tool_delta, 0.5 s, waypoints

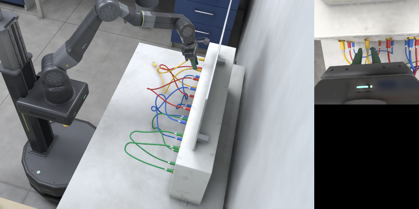R 266 1164 1263, 35 93 -8, -23 0 -97, 26. Base. Camera 2190, 5 76 65, 100 -6 0

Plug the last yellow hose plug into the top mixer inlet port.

R415455462524500437496
